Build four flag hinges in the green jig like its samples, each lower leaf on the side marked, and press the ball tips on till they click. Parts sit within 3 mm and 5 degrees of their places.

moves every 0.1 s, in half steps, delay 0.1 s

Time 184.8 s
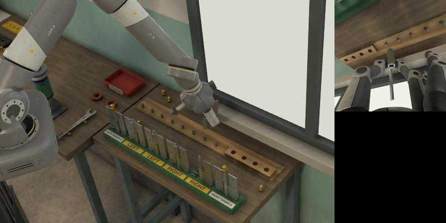C541 R496812588523596517462493592000t500487676i530598675m500509678r470599674e417670582

R487474495494532523500
R487472495495534528500
R486472493495534534500
R487470489496538541500
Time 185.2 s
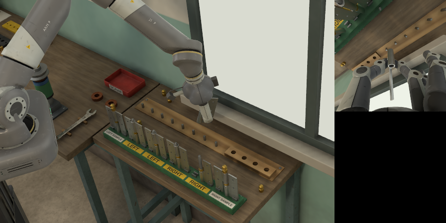C541 R492807587510599509486492599000t500487676i530595676m500509678r470595676e411674590

R486470487501540545500
R486472487506538549500
R486474487510536550500
R486478487512536551500
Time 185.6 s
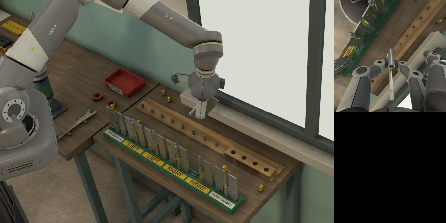C541 R488800584479597510517493598000t500487676i530595676m500509678r470595676e421677584

R484480486517534550500
R484482486521532550500
R486484485525532549500
R486484485528532548500
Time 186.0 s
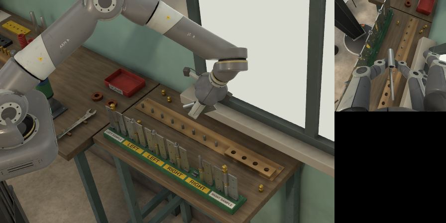C541 R484795582450582529544496590000t500487676i530595676m500509678r470595676e436683568

R484486486529530544500
R483488488531526538500
R484488490527522533500
R482488490522516527500
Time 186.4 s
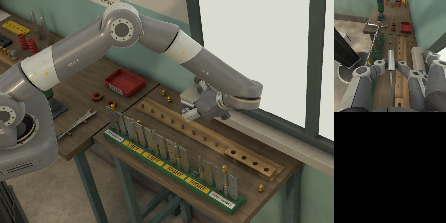C541 R480792579437555555564497577000t500487676i530595676m500509678r470595676e448691548

R482490492518512517500
R484496492509508510500
R489498496
R496500501503500503500
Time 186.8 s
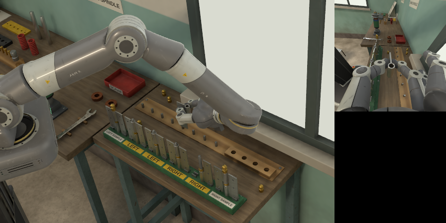C541 R476790577436539566571498570000t500487676i530595676m500509678r470595676e450694539

R500500500502500501500
hold
hold
hold
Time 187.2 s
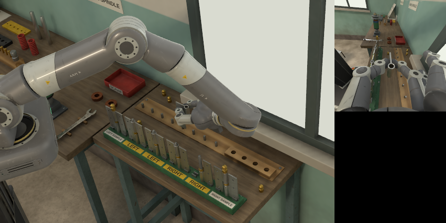C541 R475790577436537567571497570000t500487676i530595676m500509678r470595676e450694539

hold
R500498500t500505498m500491496r500500501
Rt500504498i500501500m500492496r500501500
Ri500503499r500502499
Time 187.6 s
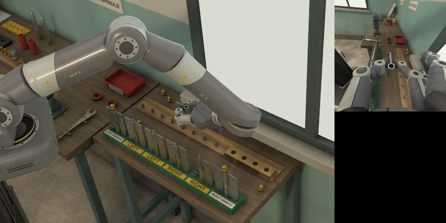C541 R475790577436537567571497570000t500487676i530595676m500509678r470595676e450694539

Ri500504498m500493497r500503498
Ri500505498r500505498
Rt500504499i500505498r500505498
Ri500504498m500494498r500504498
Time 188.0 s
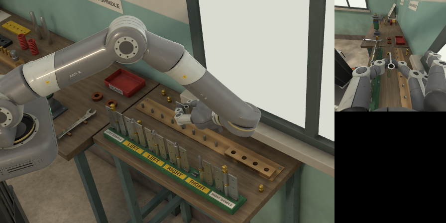C541 R475790577436537567571497570000t500487676i530599674m500509678r470599674e450694539

Rt500503499i500503498r500503498
hold
Ri500502499r500502499
Rm500494497
Ri500501499r500501499
hold
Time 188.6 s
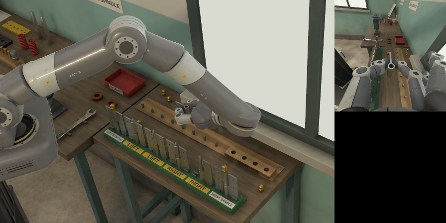C541 R475790577436537567571497570000t500487676i530604672m500509678r470604671e450694539

R503500497496500494500
R507498492489500488500i500502499r500502499
R509496486484500484500
R510496482480500478500i500502499r500502499
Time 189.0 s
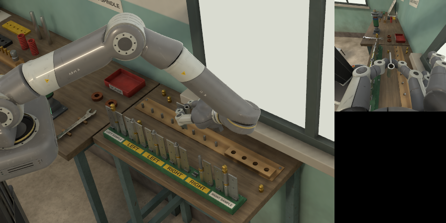C541 R476790576437542565571497570000t500487676i530605671m500510678r470605671e449691541

R513498481477500475500
R513496481477500475500i500501499r500501499
R513496481477498475500
R514496479477498475500
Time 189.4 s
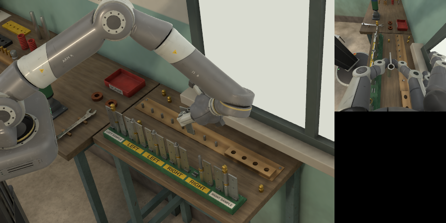C541 R479790572447563557571496570000t500487676i530607670m500509678r470607670e443682549

R513498481478500473500
R513498481476500473500
R512498483475500474500
R512498483477500475500
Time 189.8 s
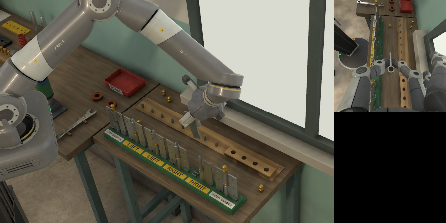C541 R482790567461581544570494571000t500487676i530607669m500509678r470607669e435673559

R513500481477498475500
R513498481475498474500
R512498483475500474500e452484553
R512500485477500475500e453488551
